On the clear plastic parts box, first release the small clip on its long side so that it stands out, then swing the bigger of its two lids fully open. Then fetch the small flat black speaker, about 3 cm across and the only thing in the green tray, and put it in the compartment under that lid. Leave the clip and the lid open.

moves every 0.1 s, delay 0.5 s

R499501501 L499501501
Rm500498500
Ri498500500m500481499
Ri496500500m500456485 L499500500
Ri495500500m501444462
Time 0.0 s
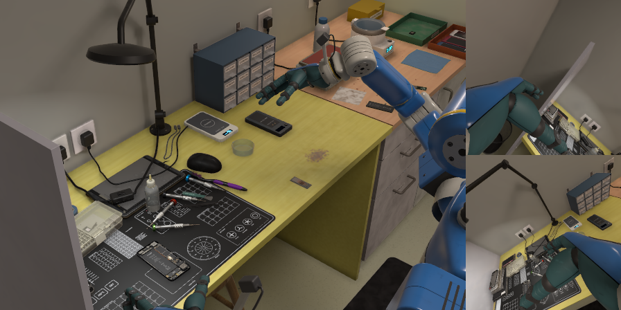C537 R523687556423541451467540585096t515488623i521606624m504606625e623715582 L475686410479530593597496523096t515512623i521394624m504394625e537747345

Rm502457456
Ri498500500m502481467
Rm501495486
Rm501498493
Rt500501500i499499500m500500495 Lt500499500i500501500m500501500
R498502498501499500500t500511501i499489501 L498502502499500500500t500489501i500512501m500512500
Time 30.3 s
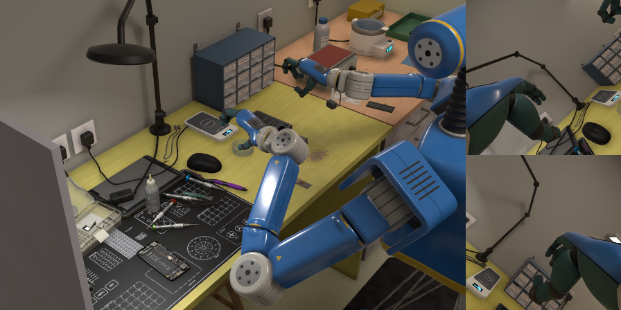C537 R542723642440567544446426539029t515517606i516577607m506544574e658731645 L502728581453573551549569446062t515492624i521414626m505415625e514749473

B500447501
B500443501
B500438501
B500434501
B500431501
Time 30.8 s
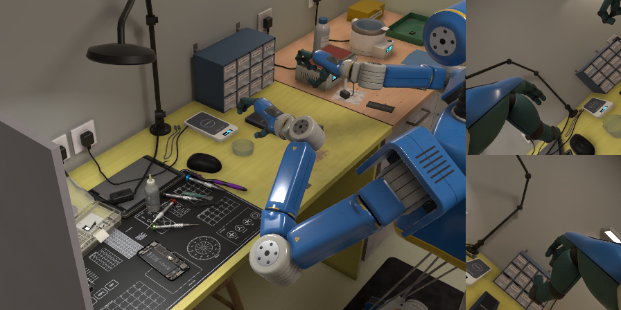C537 R555723658440567544446426539029t515517606i516577607m506544574e670730659 L514727596453573550549569446062t515492624i521414626m505415625e525749487

B500429501
B500426501
B500426501
B500426501
B500426501
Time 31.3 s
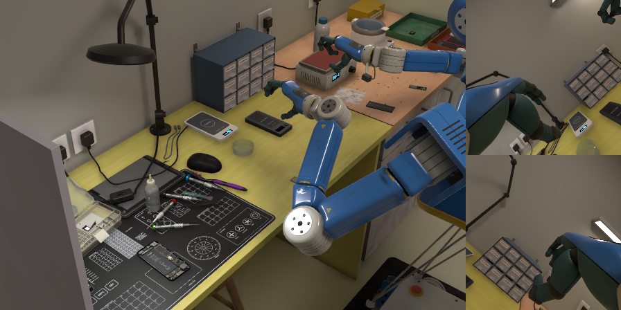C537 R575723682440567544446426539029t515517606i516577607m506544574e690730683 L535727621453573550549569446062t515492624i521414626m505415625e545749511

B500427501
B500429501
B500431501
B500434501
B500438501
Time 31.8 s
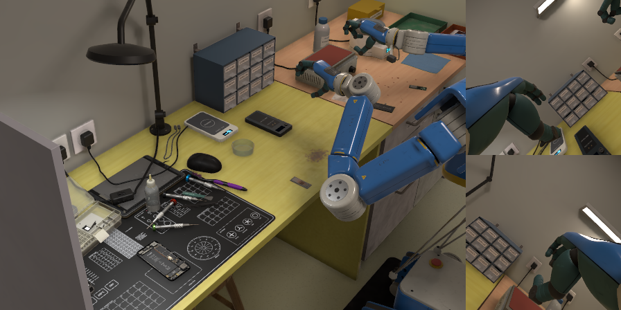C537 R600723712440567544446426539029t515517606i516577608m506544574e713730713 L559727651453573550549569447062t515492624i521414626m505415625e570749540

B501442501
B501448501
B500453501
B499458501
B500464501
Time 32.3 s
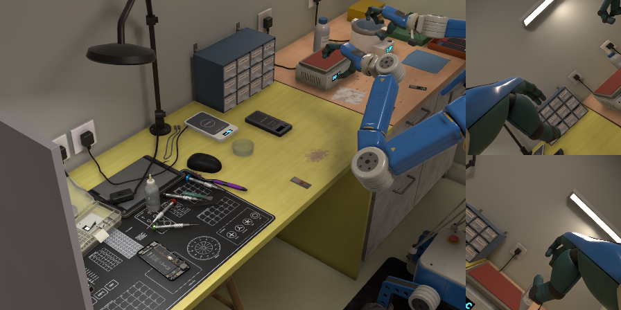C537 R623723741439567543446426539029t515517606i516577607m506544574e736730742 L583727679452573549549569447062t515492624i521414626m505415625e593749569

B500471500
B500478500
B500485500
B500491500
hold
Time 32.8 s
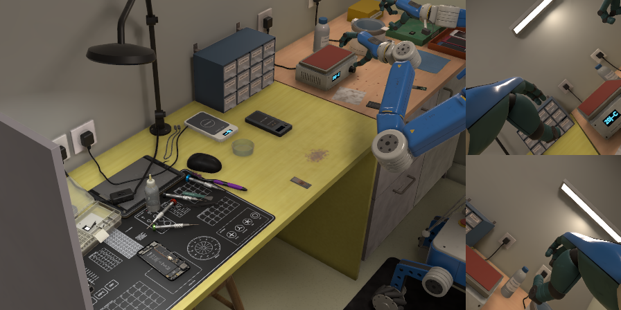C537 R638723761439567543445426539029t515517606i516577607m506544574e752730764 L598728699452573549550569447062t515492624i521414626m505415625e611749588

hold
hold
hold
hold
hold
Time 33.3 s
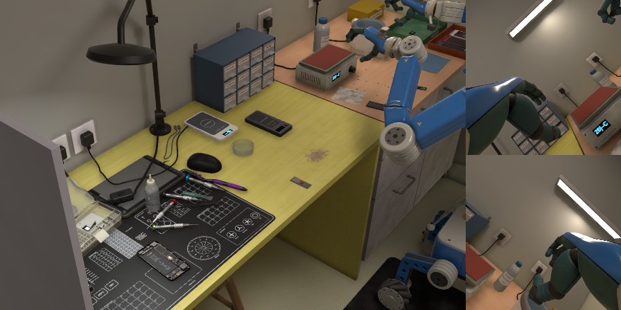C537 R644723768439567543445426539029t515517606i516577607m506544574e758731772 L604727706452573549550569447062t515492624i521414626m505415625e617749597

hold
hold
hold
R502501504500500499500t501502500i500498500
R506503510499500498500t501509498i501491497m500500498
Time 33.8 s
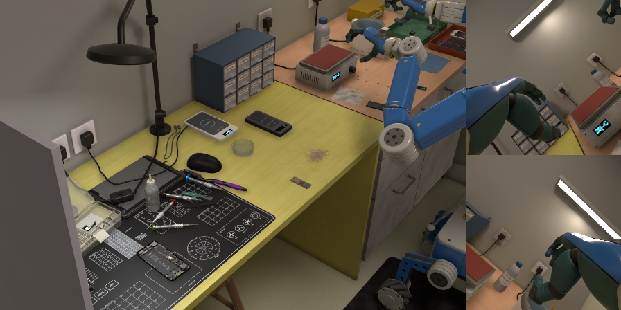C537 R643723768439567543445426539029t515517606i516577607m506544574e759730772 L604727706452573549550569447062t515492624i521414626m505415625e617749597

R512506520498500497500t500504500i500497500m500500499
R516508528497500496500t501510498i501491497m500500498
R521511536496500494500t500499501i499501502m500500501
R524512541495500493500t501502499i501495499m500500499e539467498
R525513544495500493500t500496501i499503502m500500501
R525513545495500492500m500500501
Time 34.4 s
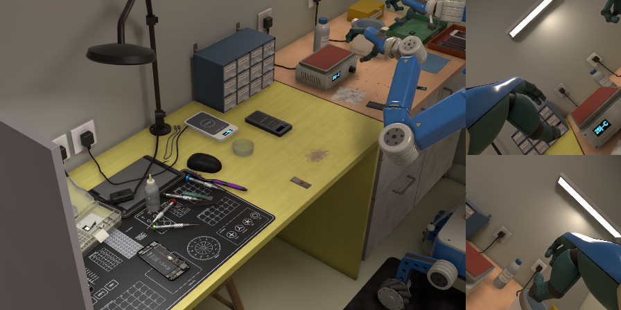C537 R645724771441568542444427539022t516522606i517572606m506544574e761729772 L604728706452573549550569447062t515492624i521414626m505415625e617749597

R525513545494500492500t500497501
R526514545494500492500
R525514544495500493500i500501500
R525514545495501493500
R525514545495501492500
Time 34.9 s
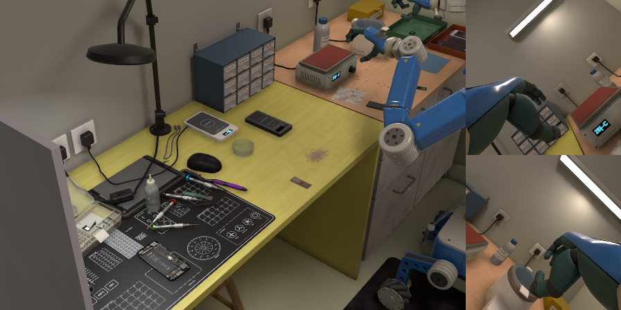C537 R657731791449578536436437545018t517524606i517570607m506544573e779717771 L604727706452573549550569447062t515492624i521414626m505415625e617749597

R525514545495500492500
R525513545495500492500
R525513545495500493500
R524515543495500493500
R523518540495500492500
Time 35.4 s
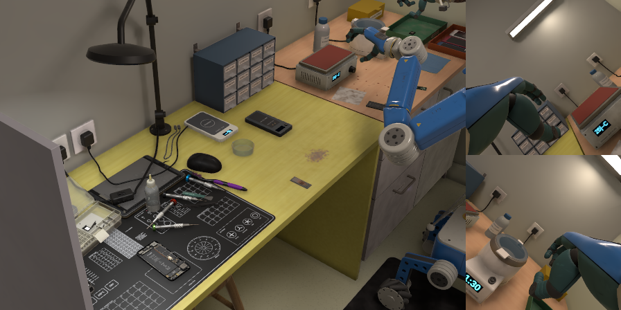C537 R671739815460587528429451551022t517522606i517572608m506544574e788703769 L604727706452573549550569447062t515492624i521414626m505415625e617749597

R521522537495500492500
R517524532495500492500
R514524526495500493500
R511521521496500494500
R508515514498500495500
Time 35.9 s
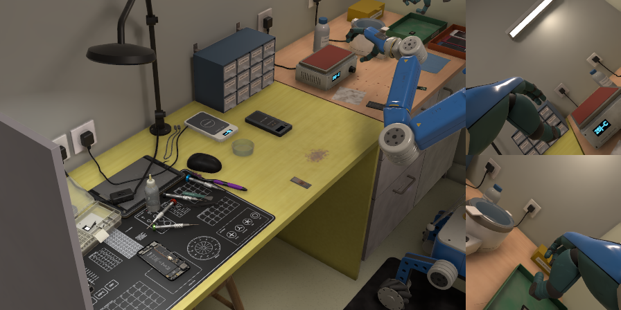C537 R685748838472594520423466554022t517522606i517573608m506544574e785698770 L604727706452573549550569447062t515492624i521414626m505415625e617749597

R505509508499500497500
R502504503
hold
hold
hold
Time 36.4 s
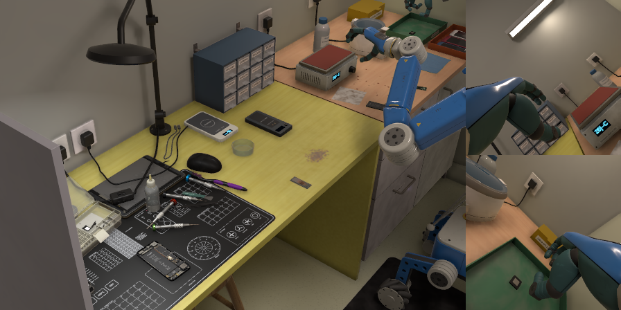C537 R693760853484598511420480557022t517522606i517573608m506544574e776708773 L604728706452573549550569447062t515492624i521414626m505415625e617749597

hold
hold
R499498498
R499497497
hold
R500498499500500499500
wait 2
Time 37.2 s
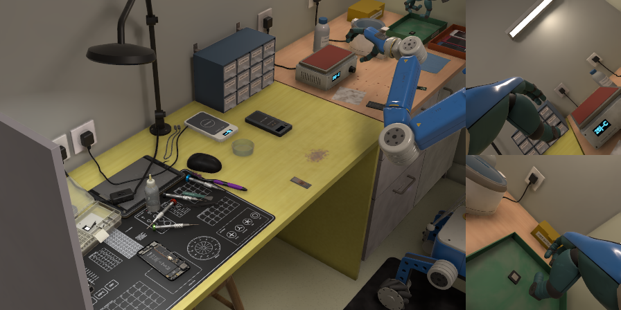C537 R694762854485598510420482557022t517522606i517573608m506544574e773710774 L604728706452573549550569447062t515492624i521414626m505415625e617749597

R498506496498502498500
R497514493496504495500
R496523490494505492500
R495529490493506490500e483503504
R496529492494504492500
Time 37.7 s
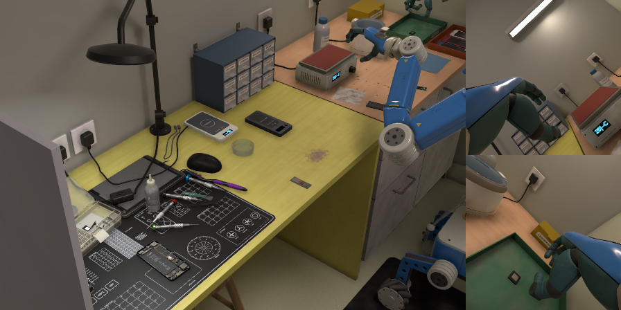C537 R694761854486598510420483557022t517522606i517573608m506544574e773709774 L604727706452573549550569447062t515492624i521414626m505415625e617749597

R498525496497502496500
R500519498
R501513499
R500508499
R499505499
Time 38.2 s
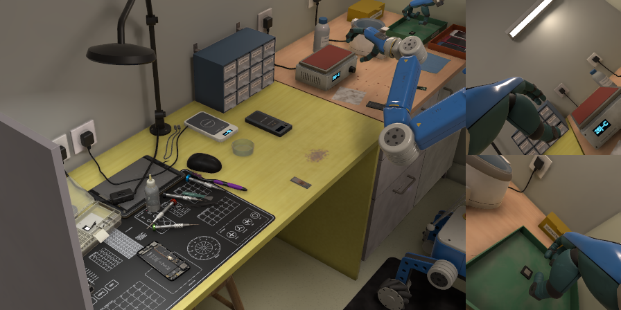C537 R693770851497600503423496563022t517522606i517573608m506544574e769710775 L604727706452573549550569447062t515492624i521414626m505415625e617749597

hold
hold
Rt500505500i500495500
hold
hold
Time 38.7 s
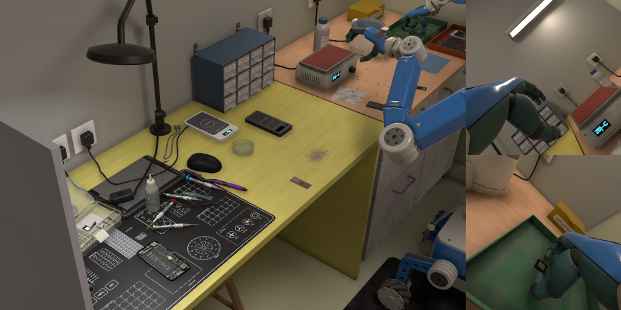C537 R693780850500600500424500564022t517522606i517573608m506544574e766714775 L604727706452573549550569447062t515492624i521414626m505415625e617749597

Ri501496501
Ri500496501
R500500499t501502500i501495500
Rt501503500i501495500
Rt501504500i501495500
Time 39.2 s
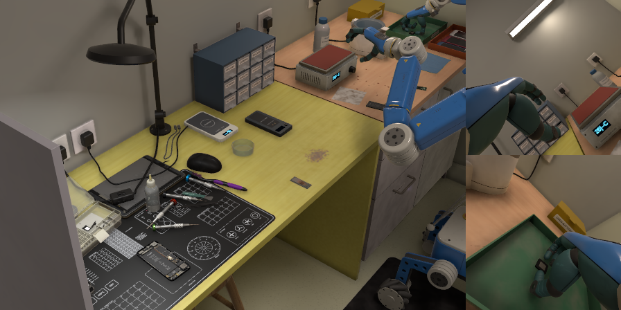C537 R693780850500600500424500565016t517525606i517568607m506544574e766714775 L604728706452573549550569447062t515492624i521414626m505415625e617749597

Ri500496500
hold
R500501499t500500499i500499499m500500499
Rt500502498i500497498m500500497
hold
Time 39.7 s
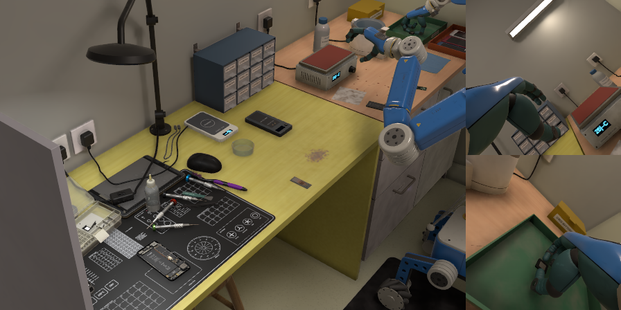C537 R693780850500600500424500565010t517529606i518562607m506544574e766714775 L604728706452573549550569447062t515492624i521414626m505415625e617749597

Rt500503499m500500497
Ri501496499m500500497
Rm500500497
Rm500500497
hold
Rm500500497
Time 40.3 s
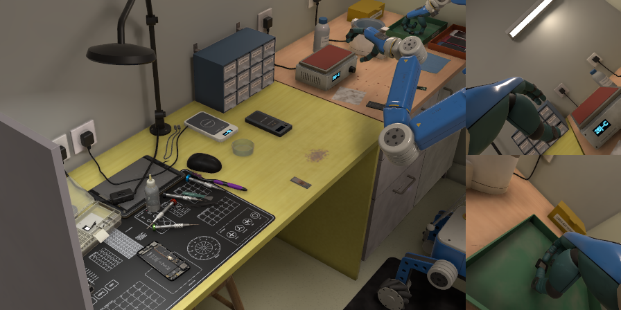C537 R693781850500600500424500565008t518530606i518561607m506544572e766714775 L604727706452573549550569447062t515492624i521414626m505415625e617749597

R500500499
R499497499
R499492499
R499488499
R500486499m500501499
R500485498
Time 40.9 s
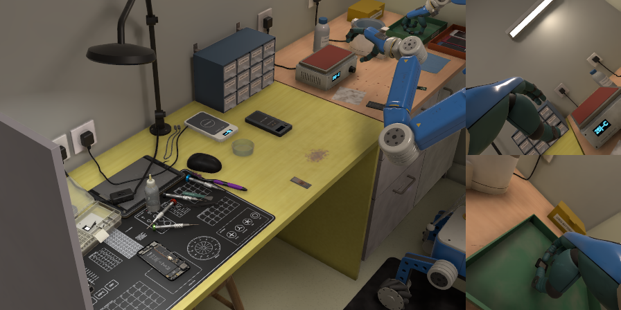C537 R693780850500600500424500565007t518531606i518561608m506544567e766714775 L604727706452573549550569447062t515492624i521414626m505415625e617749597

R501482498501500501500
R503475496502500503500
R506466494504499505500
R508458488506499508500
R508454483508499510500
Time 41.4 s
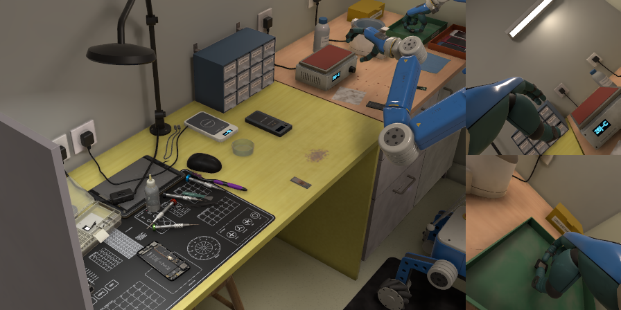C537 R693777850500600500424500565007t518531607i518561608m506544565e767712775 L604728706452573549550569447062t515492624i521414626m505415625e617749597

R502458476508499510500
R494466470508499510500
R483475464507499510500
R476480458506498509500
R471483456506498508500
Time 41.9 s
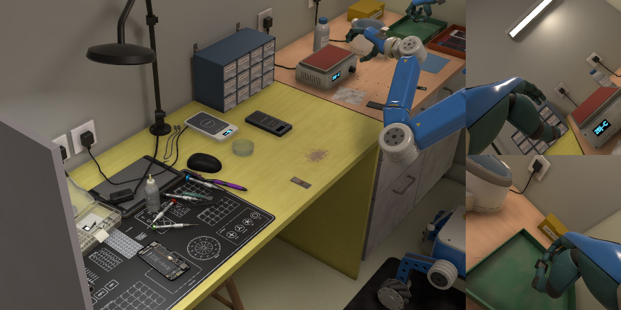C537 R695763848493600505423491564008t518531607i518561608m506545565e776705773 L604728706452573549550569447062t515492624i521414626m505415625e617749597

R469485455506499508500
R469485454505499508500
R469486455505499508500e498505502
R469485455506499509500
R469484456506499509500
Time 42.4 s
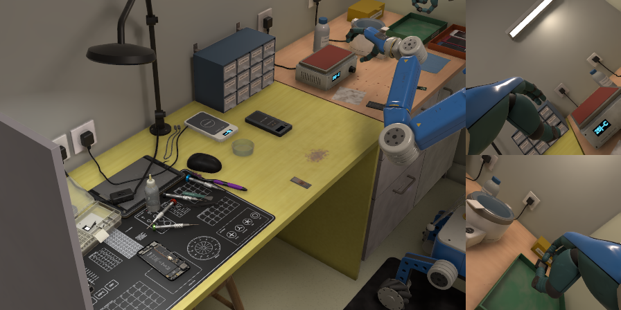C537 R690746832476595519426469559008t518531607i518561608m506545565e789692767 L604727706452573549550569447062t515492624i521414626m505415625e617749597

R469485456506499508500
R469485456506499508500
R469485455506499508500
R469485456506499508500
R468485455507499508500e467532510
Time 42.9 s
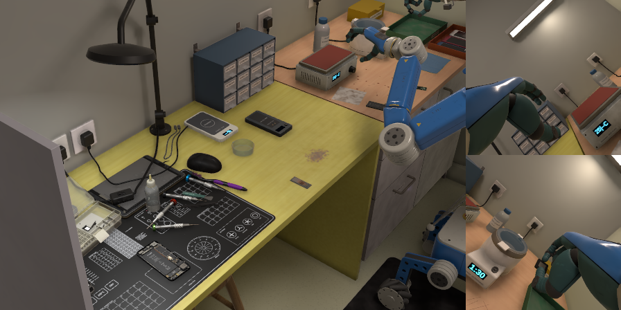C537 R674738809462588528430452554008t518531607i518561608m506545565e790694767 L604727706452573549550569447062t515492624i521414626m505415625e617749597

R470486457507499508500
R472487460506499507500
R477489467504500506500
R484492476503500504500
R489495484502499503500
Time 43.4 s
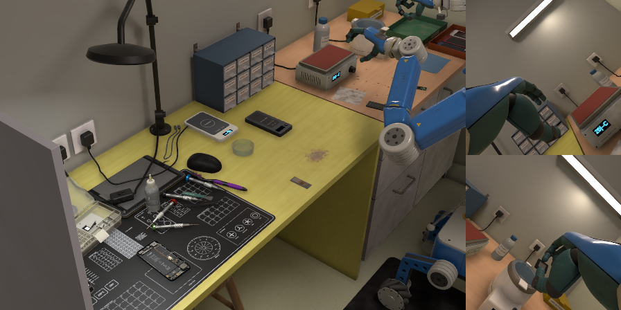C537 R658730787449578537438437547008t518531607i518561608m506545565e780709772 L604727706452573549550569447062t515492624i521414626m505415625e617749597

R494498492
R498499497
hold
hold
hold
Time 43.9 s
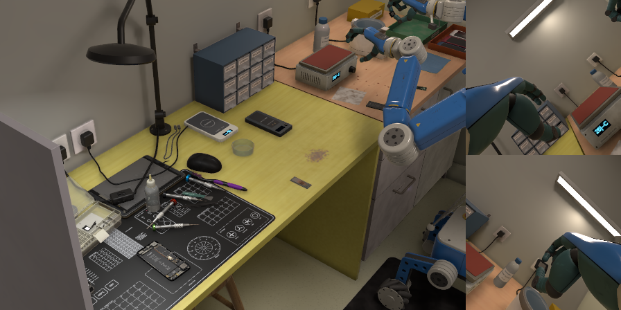C537 R645724769441568543445427540008t518531607i518561608m506545565e761723774 L604728706452573549550569447062t515492624i521414626m505415625e617749597

hold
R499500500
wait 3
B500501500
B500506500
B500513500
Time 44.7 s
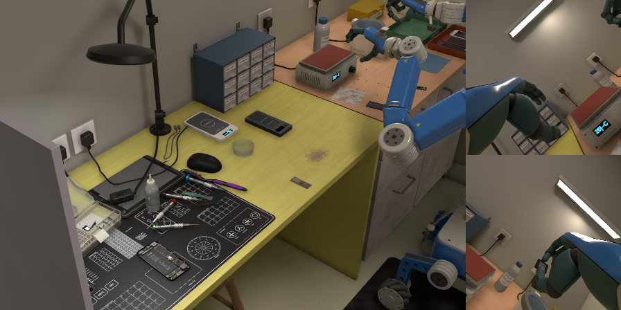C537 R643723767439567543446426539008t518531607i518561608m506545565e759724774 L604727706452573549550569447062t515492624i521414626m505415625e617749597

R498499497 B500520500
B500526500
R498499496501501499500 B500533499
B499539499
B499544500
B500549500
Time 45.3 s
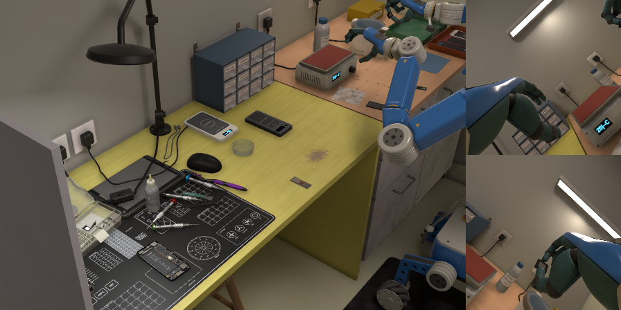C537 R642724765439567543446426539008t518531607i518561608m506545565e758724772 L602727704452573549550569447062t515492624i521414626m505415625e616749595

B500554500
B499559499
B499563499
B500568500
B500571501
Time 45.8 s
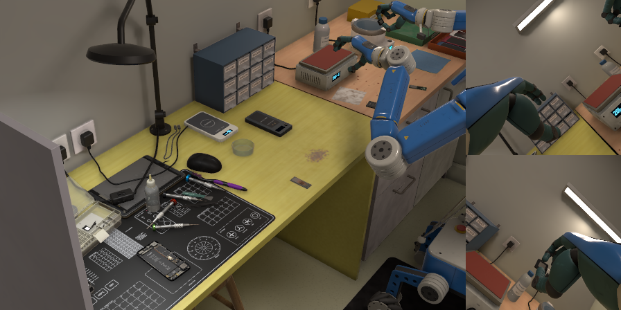C537 R629724749440567544446426539008t518531607i518561608m506545565e746724758 L590727688452573549550569447062t515492624i521414626m505415625e605749581

B499571499
B499573499
R500500501 B500573499
B500575499
B499575499
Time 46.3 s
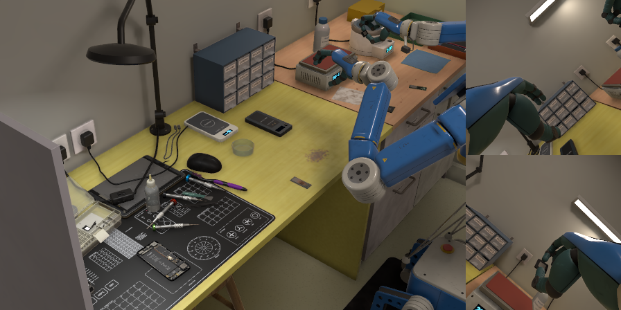C537 R610723722440567544446426539008t518531607i518561608m506545565e726724733 L570727661452572550549569447062t515492624i521414626m505415625e584749556

B499575500
B499572500
B500570500
B500567499
B500564499
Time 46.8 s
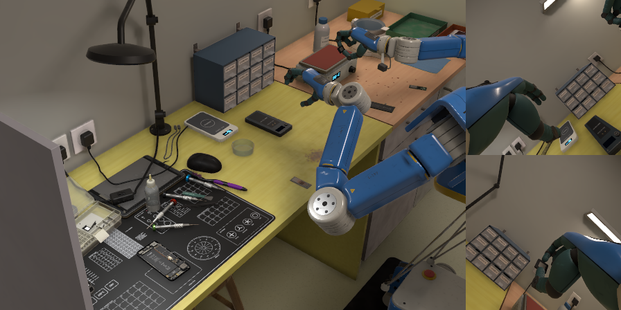C537 R585723693440567544446426540008t518531607i518561608m506545565e703724703 L545727632452573550549569447062t515492624i521414626m505415625e560749527

Rt499501499i501495497 B499562500
B499556500
B499551500
B500546499
B500541499
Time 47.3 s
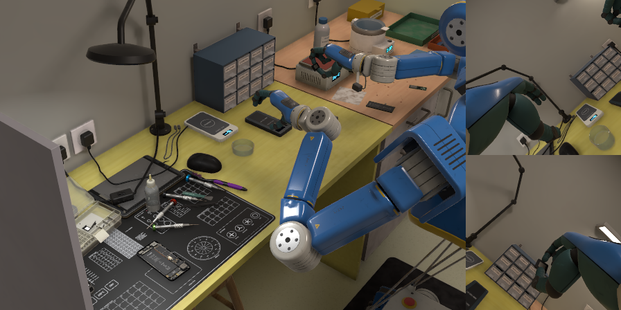C537 R562723663440567544446426539008t518531607i518561608m506545565e680724673 L522727602453573550549569447062t515492624i521414626m505415625e537749498

B500535500
B500528500
B500522500
B500515500
B500508500
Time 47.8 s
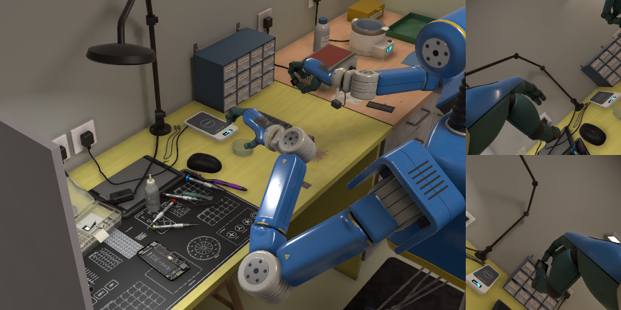C537 R544723641440567545446426539008t517530607i519561607m506545565e662724650 L504727580453573550549569447062t515492624i521414626m505415625e518749475

B500505502
B503510509
B508522519
B513535530
B516546539
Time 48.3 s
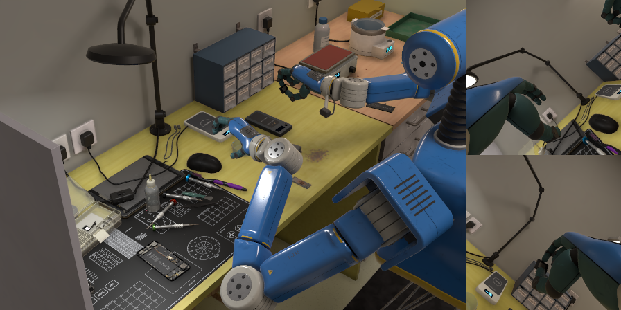C537 R537723631441567545446426539008t517530607i519561607m506545565e653724639 L496727570453573550549569447062t515492624i521414626m505415625e509749464

B518554546
B520559551
B520560553
B521560554
B520557551
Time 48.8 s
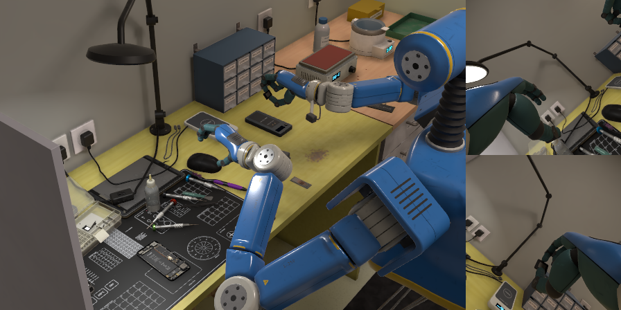C537 R520724621437567540444426536008t517530607i519561607m506545565e638724635 L484727558449573546552569449062t515492624i521414626m505415625e504749452

B517551545
B514543538
B511533529
B508521519
B503509509
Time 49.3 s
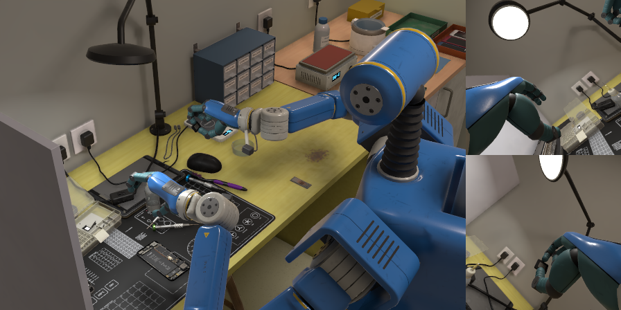C537 R471723578431567528437426524008t517530607i519561607m506545565e587724616 L448727509442573536561569461062t515492624i521414626m505415625e489749412

R503501506499499501500t500502498i500496499
hold
hold
hold
hold
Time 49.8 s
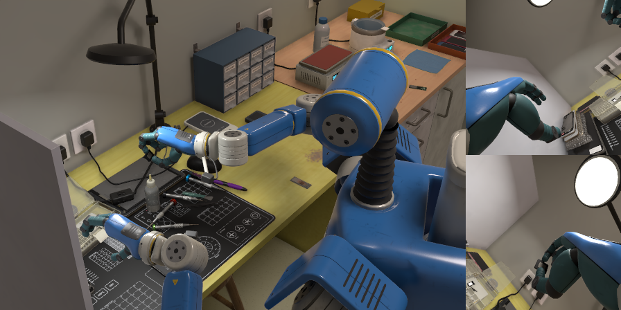C537 R448723549429567520435426517008t517530607i519561607m506545565e556724599 L432728478438573530565569468062t515492624i521414626m505415625e483749384

hold
hold
hold
hold
hold
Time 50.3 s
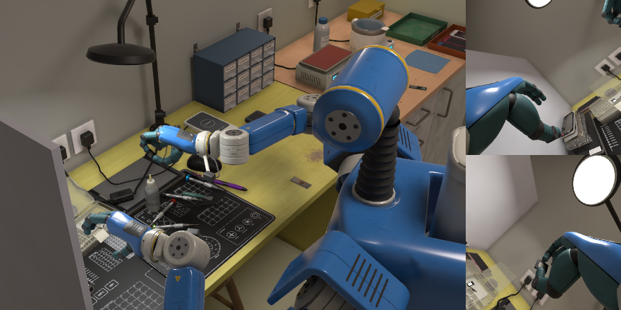C537 R449723550428567519436426517008t518530607i518561608m506545565e556724598 L433727479438573529565569468062t515492624i521414626m505415625e483749384

R498502500500498499500
R495505499501496497500
R490508499501494494500
R485511498502491492500
R480514497502489490500
